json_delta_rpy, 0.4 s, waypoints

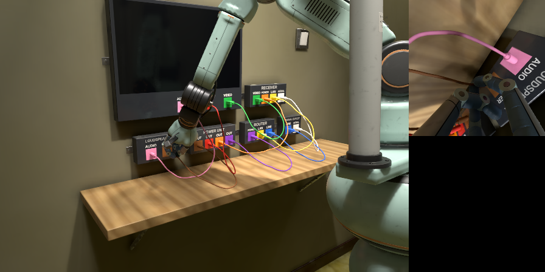R 512 297 885, 58 0 -81, 81 -1 58, 14, tips 0 28 102, 8 -2 141, -8 -1 142. Base. Camera -368 763 1171, 81 -54 -22, -56 -83 -1

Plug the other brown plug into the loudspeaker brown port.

{"arm": {"position": {"x": 2.4, "y": 0.4, "z": 2.9}, "grip": 0.11, "thumb": {"thumb_x": 0.0, "thumb_y": 0.4, "thumb_z": 0.1}, "index": {"index_x": -15.3, "index_y": 0.8, "index_z": -7.7}, "middle": {"middle_x": 18.0, "middle_y": -2.8, "middle_z": -11.3}}, "base": {"forward": 0.1, "left": 0.0, "turn_left": 0.0}}
